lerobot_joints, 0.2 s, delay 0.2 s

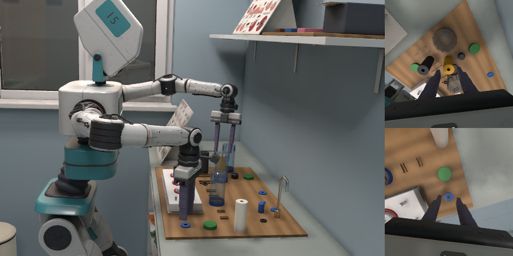R joints 110 75 -117 117 -88 81 -114, 383 -356 55, 0 0 -100, -43 -90 0, 46. L joints 102 20 -103 55 -66 88 -82, 583 137 135, -8 -16 -98, 90 -43 0, 52. Torso joints 327. Base. Camera 252 -1618 619, 11 97 -22, 99 -10 5
{"right_j1.pos": 110.4, "right_j2.pos": 74.7, "right_j3.pos": -116.7, "right_j4.pos": 117.0, "right_j5.pos": -88.4, "right_j6.pos": 81.5, "right_j7.pos": -113.6, "right_grip.pos": 36, "left_j1.pos": 101.9, "left_j2.pos": 20.0, "left_j3.pos": -103.0, "left_j4.pos": 55.3, "left_j5.pos": -65.8, "left_j6.pos": 87.8, "left_j7.pos": -81.7, "left_grip.pos": 40, "t1.pos": 327.4, "forward.pos": 0.0, "left.pos": 0.0, "turn_left.pos": 0.0}

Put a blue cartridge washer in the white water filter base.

{"right_j1.pos": 108.2, "right_j2.pos": 74.3, "right_j3.pos": -117.4, "right_j4.pos": 116.8, "right_j5.pos": -90.1, "right_j6.pos": 79.0, "right_j7.pos": -113.1, "right_grip.pos": 36, "left_j1.pos": 102.0, "left_j2.pos": 20.0, "left_j3.pos": -103.0, "left_j4.pos": 55.3, "left_j5.pos": -65.8, "left_j6.pos": 87.9, "left_j7.pos": -81.7, "left_grip.pos": 40, "t1.pos": 327.4, "forward.pos": -0.2, "left.pos": 0.0, "turn_left.pos": 0.0}
